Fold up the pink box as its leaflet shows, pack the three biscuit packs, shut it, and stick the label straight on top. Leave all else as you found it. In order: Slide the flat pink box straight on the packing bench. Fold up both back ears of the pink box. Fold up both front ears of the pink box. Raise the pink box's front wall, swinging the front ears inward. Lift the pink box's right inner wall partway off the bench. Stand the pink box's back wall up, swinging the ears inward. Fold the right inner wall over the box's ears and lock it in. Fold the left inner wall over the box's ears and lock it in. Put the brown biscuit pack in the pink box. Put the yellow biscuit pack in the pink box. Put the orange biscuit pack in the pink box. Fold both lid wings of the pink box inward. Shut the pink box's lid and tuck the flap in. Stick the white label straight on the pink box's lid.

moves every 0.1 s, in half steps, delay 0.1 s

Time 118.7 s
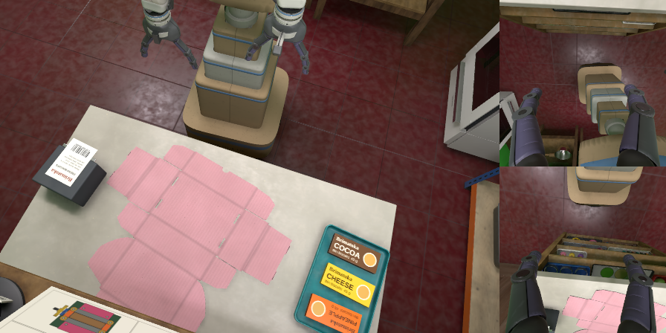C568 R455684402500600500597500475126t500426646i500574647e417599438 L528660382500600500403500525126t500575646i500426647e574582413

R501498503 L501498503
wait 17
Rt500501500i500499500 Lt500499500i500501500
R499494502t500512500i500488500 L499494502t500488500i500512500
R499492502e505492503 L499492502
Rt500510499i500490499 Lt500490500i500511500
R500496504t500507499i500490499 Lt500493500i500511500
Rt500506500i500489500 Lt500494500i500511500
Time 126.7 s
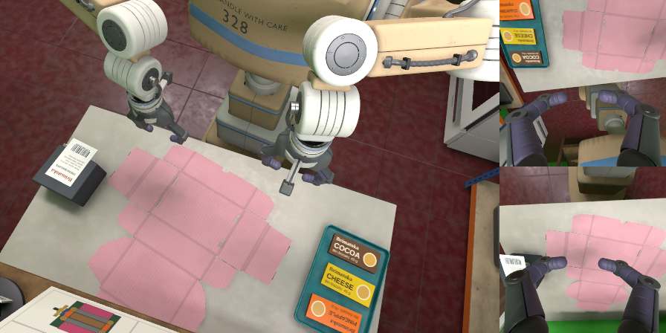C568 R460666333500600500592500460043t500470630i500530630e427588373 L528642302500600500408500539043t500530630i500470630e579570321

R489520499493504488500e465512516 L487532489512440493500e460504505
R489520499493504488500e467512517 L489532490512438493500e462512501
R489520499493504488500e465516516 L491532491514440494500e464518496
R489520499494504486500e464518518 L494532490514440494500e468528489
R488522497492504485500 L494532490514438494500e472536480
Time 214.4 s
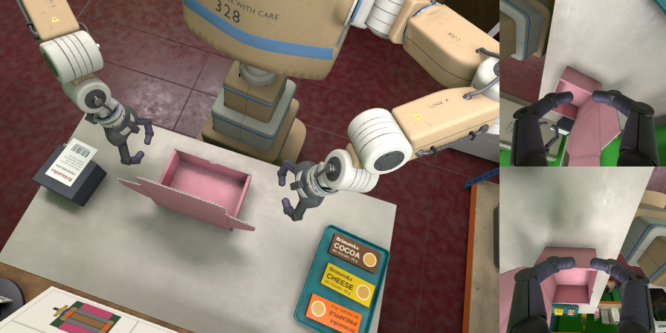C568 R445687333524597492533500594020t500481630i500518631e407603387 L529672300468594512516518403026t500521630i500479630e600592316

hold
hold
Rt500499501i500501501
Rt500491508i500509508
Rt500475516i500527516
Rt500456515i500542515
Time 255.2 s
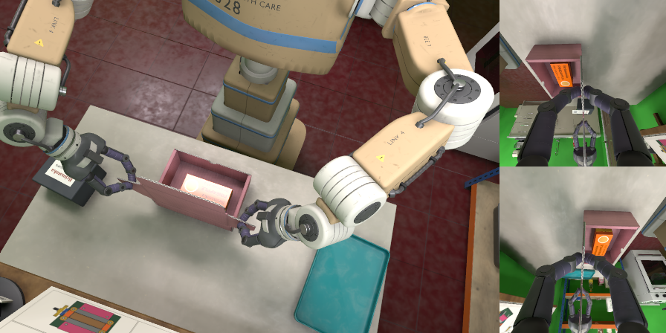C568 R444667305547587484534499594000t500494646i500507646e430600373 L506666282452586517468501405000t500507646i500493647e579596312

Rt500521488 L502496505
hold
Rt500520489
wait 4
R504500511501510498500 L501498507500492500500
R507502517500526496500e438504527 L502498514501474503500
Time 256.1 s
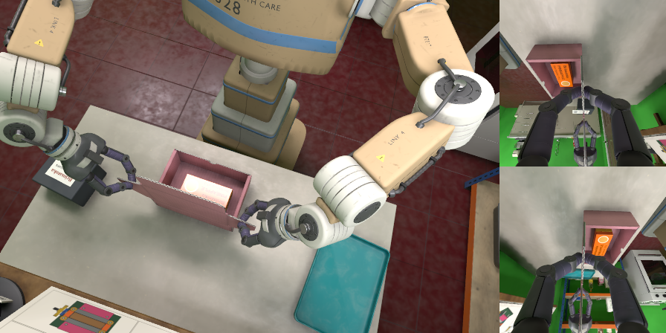C568 R444666305547587484534499594000t500494645i500507646e430600373 L506666282452586517468501405000t500507645i500494646e579596312

R511500523499540493500e399518553 L504498520504460506500
R512498526499548493500 L504496524504452506500
R511496523499552493500 L502496523505448507500e555516502
R514496518497552492500 L498496521505446509500e543516503
R517496515498554490500 L498496523507446508500
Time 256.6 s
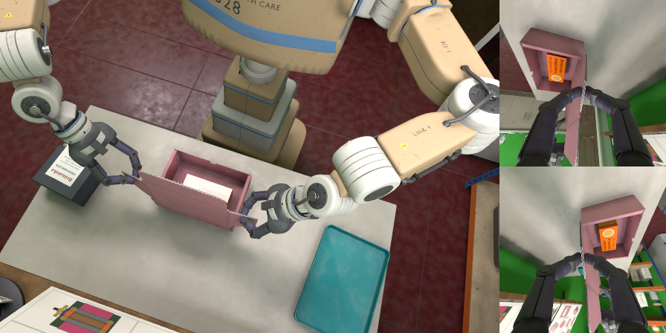C568 R445667308543585468564497577000t500494645i500507646e408605385 L507666286446584502502503400000t500507645i500494646e593600312

R522496515501554489500 L495496524507448508500t500480489i500529483
R522496513502552487500 L491496522507448508500
R523496511502552487500 L489498522510448507500
R524498510503552488500 L487498522510448507500
R525498508504552487500 L487498522511448505500
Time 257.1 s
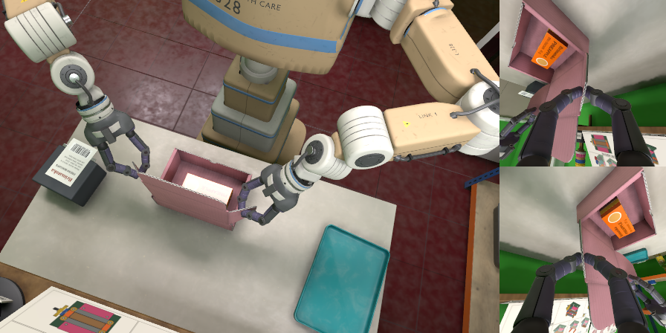C568 R448666311530582451592490539000t500494646i500507646e401612392 L507666290445581480547510412000t500508645i500495646e598603312

R526498506504552487500 L486498520513448506500
R524498505506552487500e527490473 L485498517513448506500e446486496
R525498503508552488500e535472466 L485498517512448503500
R525498503507552490500e538456463 L485498517513448502500
R526498502509552491500e551448460 L482498518513448502500e417472506
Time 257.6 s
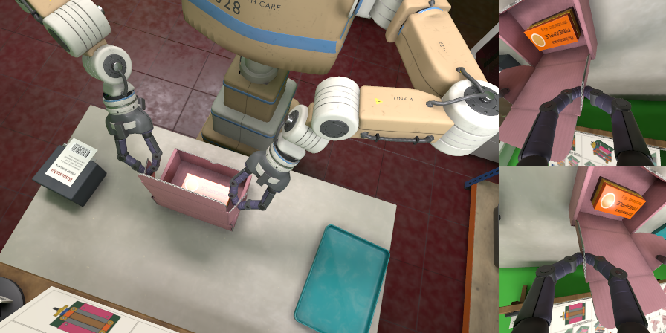C568 R453666312513582444598480492000t500494645i500507646e405611387 L504666294454582465581521445000t500508645i500494646e588600311

R526498502509552491500e558448459 L483498516511446501500e415458514
R525502508506548492500e558454464 L486502520508450502500e419454520
R525510526497534496500e539468479 L497510534500466504500e437464520
R525520541488516501500e520482492 L508522548490484506500e455476516
R522530551483500503500e505488498 L515532552484500506500e459486516
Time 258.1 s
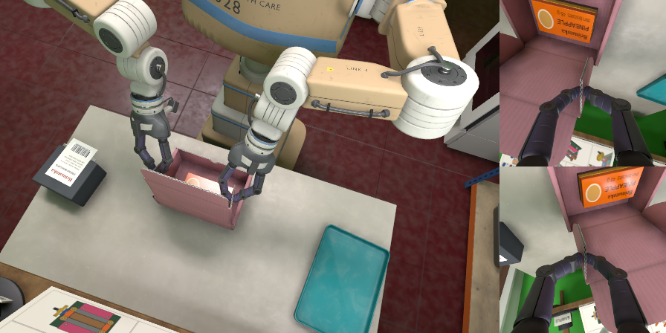C568 R458667313496584445584474453000t500494645i500507646e417599379 L501667298469583455595527484000t500507645i500494647e569590314

R518538549481490506500e497504501 L518540549481510506500e462500510
R513546546479484507500e488528503 L521546544479516507500e465526503
R510550543479478507500 L519552538479522507500e460530505
R507556537479476507500 L517556533477524506500e451538509
R507554532479474507500 L516554526477524506500e445552509
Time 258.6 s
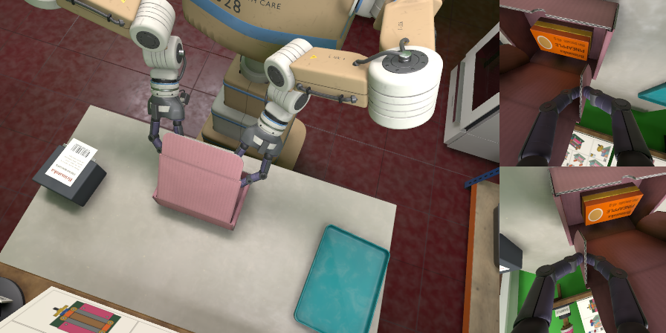C568 R462677325497572430589470466000t500494645i500507646e416603379 L505677309458572444591530471000t500507645i500494647e559591317

R506546525484480506500 L513544520481518506500t500481490i500530481e459558507
R504536520488484505500e449560551 L509534513485514504500e474554503
R508532515491486505500e456546550 L509528509488512503500e485554499
R504522511491488505500 L507522508490510502500
R505502504497494501500e485520517 L504500506496504500500
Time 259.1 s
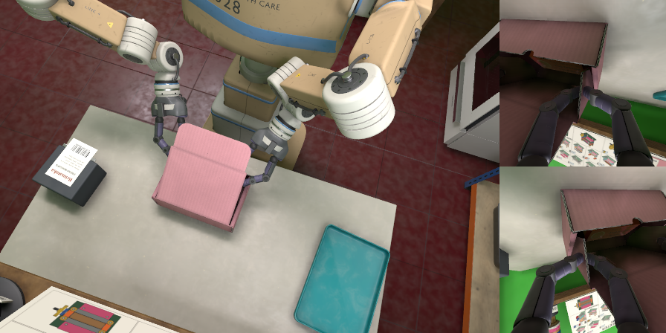C568 R463688330506561421594471484000t500495645i500508647e404619389 L507688313446560441584529453000t500507645i500494647e549605319

R501482498504502500500e500516504 L500482504504496497500e500466504
R500476496510506498500t500519490i500469481e512506488 L498474504509492495500e505448503
R496476494510506498500e519498478 L497476505509494495500e515452496
R498484495
R499494497502502501500 L501494507503498499500
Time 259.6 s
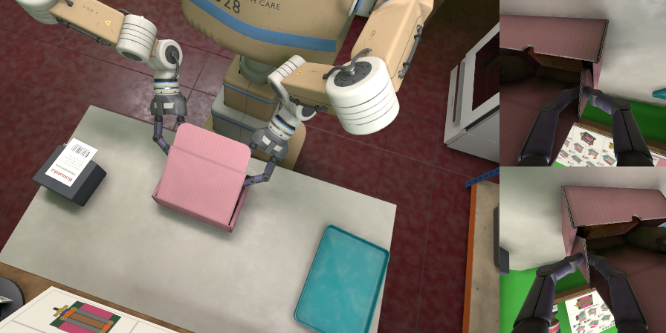C568 R462685330505563422594471483000t500495645i500508647e404622390 L507685312448562441585528455000t500507645i500494647e550599319

hold
hold
hold
Rt500517490i500470481 L504498506500502500500t500482491i500529482
R501498503501496503500t500509496i500484493 L504498506498506499500t500491496i500515493
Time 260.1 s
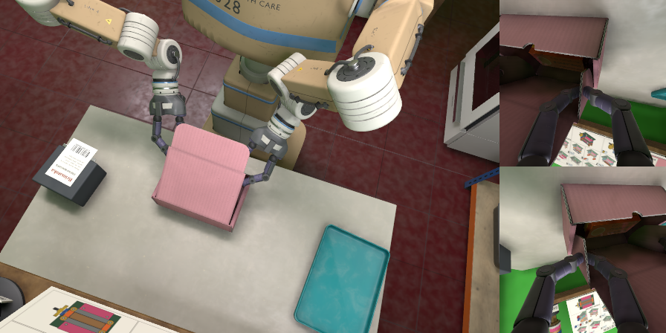C568 R462684329504563423594472482000t500495645i500508647e405622389 L507684312449563442585529456000t500507645i500494647e550598320

R501498503500492504500t500499500i500500501 L506500505496510498500t500501500i500500501e553514473
R498498504497488505500t500498500i500502500 L506500505496512498500t500502500i500498500e570518465
R498498504497488505500t500496500i500504499 L506498505496512498500t500504500i500496499e578520467
R498496504497488505500t500489500i500511499 L504498506495512497500t500512500i500487498e582524473
R499494502498488504500t500485500i500512499 L505498507497512496500t500525500i500475499e596524476
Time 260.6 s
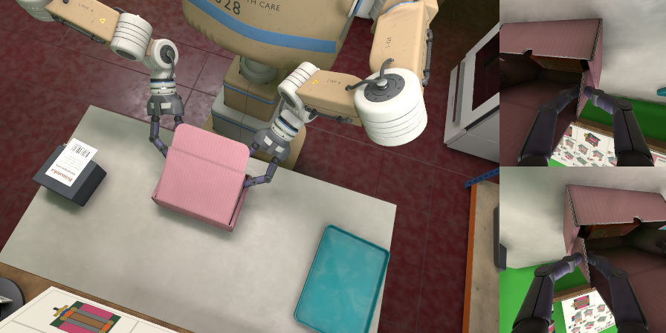C568 R461685329507563423596475488002t500491645i500510647e401622393 L508685312446562444582526449002t500510645i500491647e562601314

R498496504499488497500t500489500i500509500 L505498512503514499500t500533500i500468500
R499496506503486490500t500496500i500504500 L504492511508516506500t500524500i500474500e633532492
R501492507503484486500e472494540 L502484505508516511500t500512500i500485500e619528502
R499490506503484486500 L501482503510516512500e598526508
R496492507503482484500 L502486505512518512500e595532515
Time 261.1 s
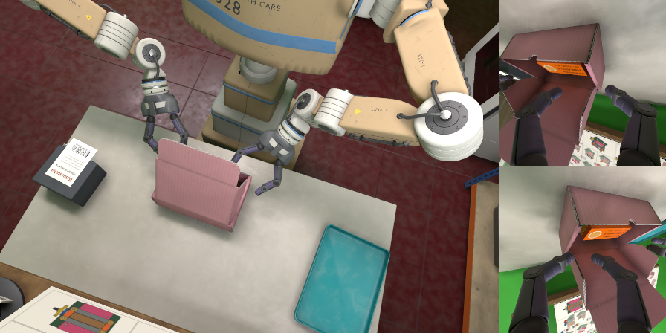C568 R461684330519563425596471500026t500478646i500521647e394622401 L509685313439563452576529441071t500545646i500458647e590608311

R492494512503474475500 L508492506518528518500e614544531
R486488515499464466500 L516488503519536525500e629542545
R470492521496460462500 L532492498521540530500e624536556
R452486521492458467500t500504500i500495500 L545488486521540530500e598518555
R442474518485458486500 L556486463520538523500e561496539
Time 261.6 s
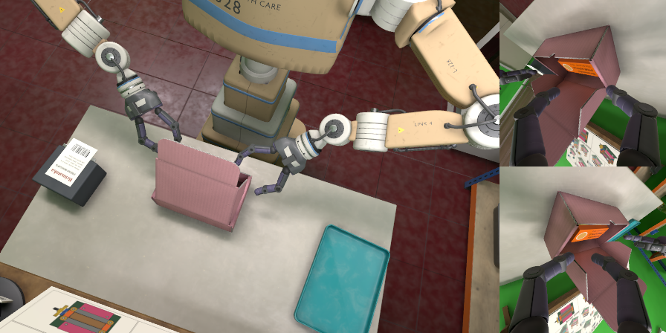C568 R459682333551555434584450522026t500478646i500521647e387622417 L512682314420556478553549431073t500545646i500456647e618617320

R445462513478458509500t500504500i500495500 L554482440522538513500e522480513
R468452502473464532500t500504500i500495500 L524476418526532493500e464466474
R486446493472470544500t500504500i500495500 L485472408528528478500e409458444
R494444490472474549500t500504500i500495500 L445474413525522472500
R495452491474478543500t500504500i500495500 L426482428522518473500
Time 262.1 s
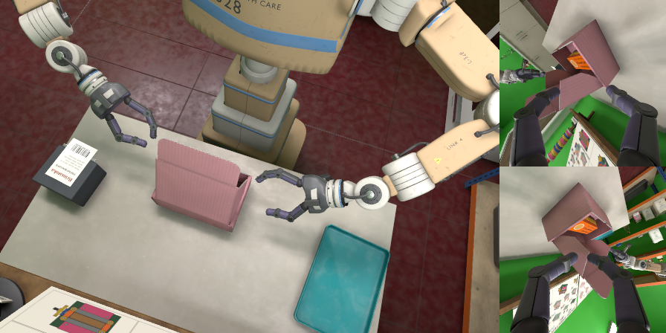C568 R448673335565552444575467557012t500485646i500514647e384614424 L520678298416553514530566431073t500545646i500456647e619612320

R499472497486488524500t500504500i500495500 L429488450518514477500
Rt500504500i500495500 L443488466511510486500
R501496503t500504501i500495500 L469492485504506491500
Rt500504501i500496500
Rt500504500i500497500
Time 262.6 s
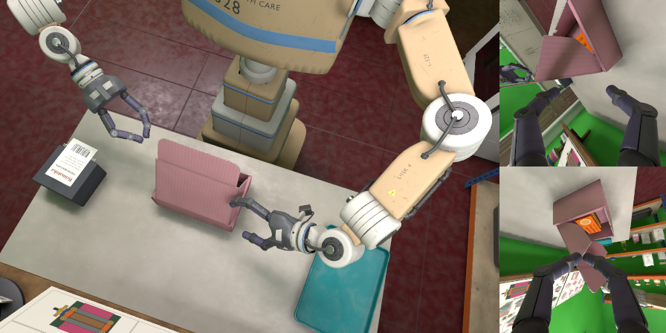C568 R447667333560558444573489567000t500491646i500507647e384609423 L505675285429562532533570437073t500545646i500456647e589608311

Rt500505497i500491496
Rt500511494i500482491
Rt500504498i500492497
R503496499i500494498 L502498501
R502496496t500503499
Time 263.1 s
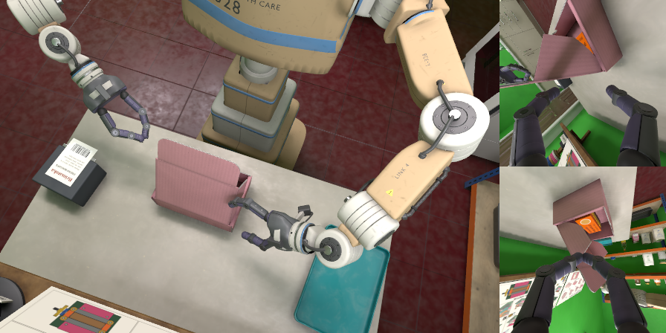C568 R447667333560558444574489567000t500493646i500505647e384609423 L505675285429563532533570437073t500545646i500456647e589608311

Ri500494497
hold
L501496503
Rt500503498
R500490496497498505500i500495497 L498500504502498501500t500499500
R498470477491494513500i500495498 L491506505504498502500
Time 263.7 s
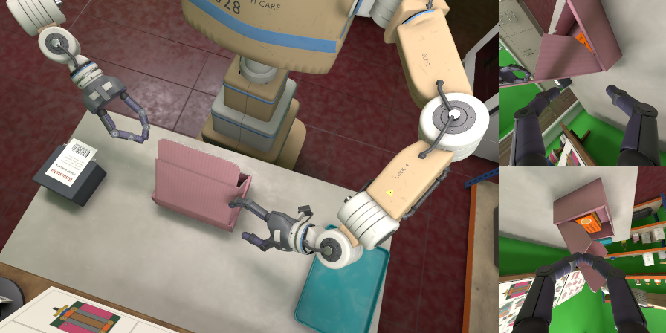C568 R447667333559558444573489567000t500492646i500505647e384609422 L505675285429563532533570437073t500545646i500456647e589608311

R497448456487490522500 L484512506506496501500
R496432440482486531500t500503499 L480514508507496499500
R496424431480484537500i500495498 L480514508506496501500
R499420428477484538500e534436443 L482514509506496501500
R517430437476482540500 L482514509506494501500
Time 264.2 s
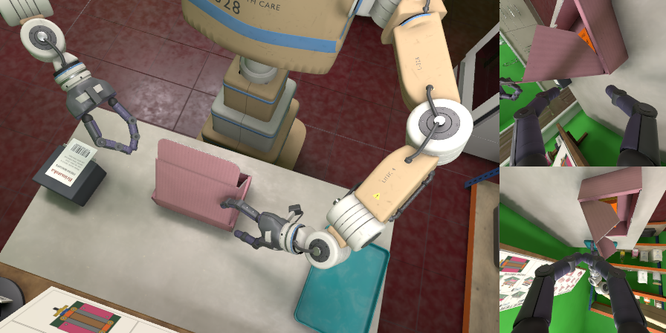C568 R446652318551563441564517575000t500492646i500505647e388599413 L500679286428560533535574442073t500545646i500456647e585612310

R551444451474480543500 L480514510507494499500
R579460465474480545500i500496498 L480514508507496499500
R598470477474480543500t500502499 L480514508506496501500
R603480495481484535500 L480512508504494500500
R606488512487490522500t500502498e561464452 L480512510504496500500
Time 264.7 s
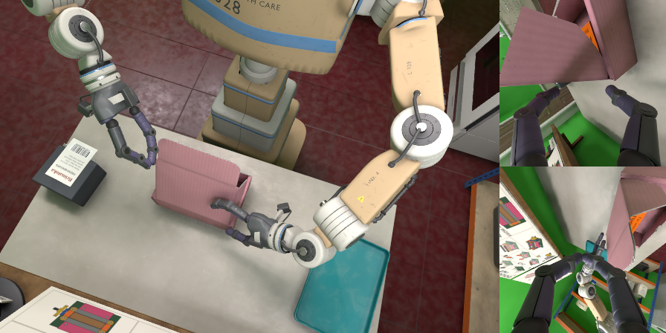C568 R463641307538566435537554576000t500492646i500505647e401585398 L495684287426558534537577449073t500545646i500456647e581617311

R602494523492494512500e560470458 L482512509504496500500t500498500i500502500
R602500532495496506500 L485510508504496500500t500491500i500513499
R592502534498498504500 L488508507t500498500i500503500
R577498529498498504500 L488506507t500489499i500516498
R556498523 L489504508502500501500t500501500i500498500
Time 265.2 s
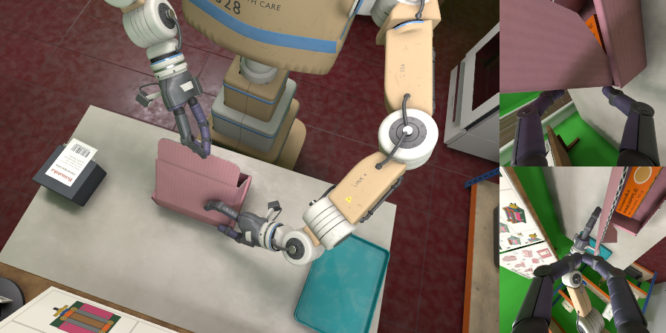C568 R488640314535566433528561574000t500492645i500505646e417577388 L490687289425557534539579452061t500539646i500462646e577621311

R527498513
R506498505 L498498504i500493501
hold
hold
hold
hold
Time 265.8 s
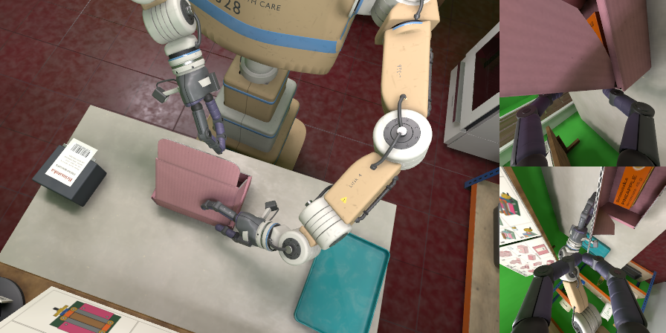C568 R493640315535566433527562574000t500492645i500505646e423575385 L489688289425557535539579453063t500540646i500461647e575622312

R497498505 L500496504
hold
hold
hold
R498514499
R495532497
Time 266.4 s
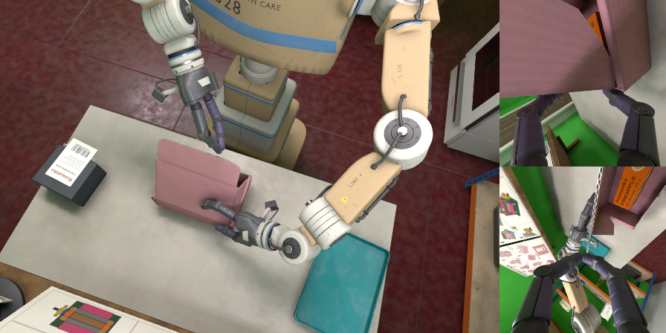C568 R493641316535566433527561574000t500492645i500505646e422576385 L489688289425557534539579453063t500540646i500461647e575622312

R495536497 L500496504
R499528502t500502499
R503522512i500497498
R506520523t500504498i500494497
R507522526t500505499e505506494
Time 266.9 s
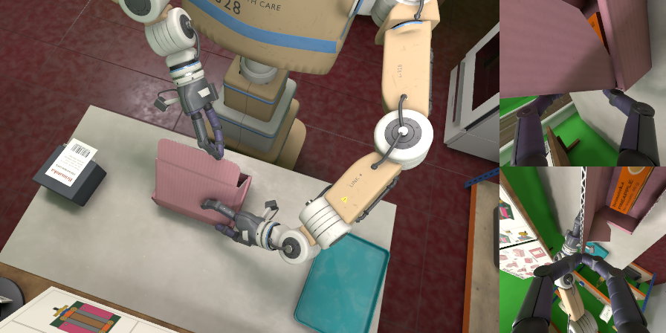C568 R493648316535565433527562574000t500492645i500503645e421581383 L489687289425557534539579453063t500540646i500461647e575622312

R507524526i500494498
R508524529t500506499
R508524529
R509522527i500494497
R509522527t500508497i500492496
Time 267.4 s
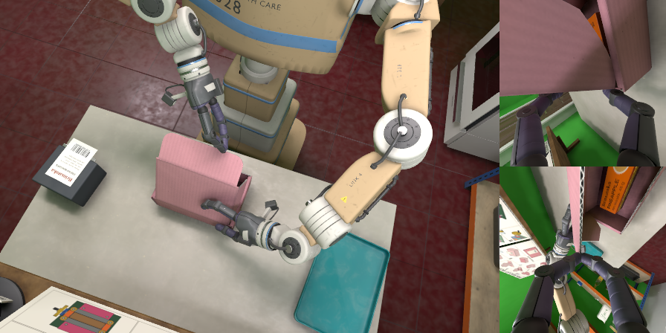C568 R495653322535565432527562574000t500492646i500503646e423582381 L489688289425557535539579453063t500540646i500461647e575622312

R507516521t500509497i500490496
R506512519t500511496i500488495
R506512516t500508497i500492497
R506516519
R509520522t500505498i500496498
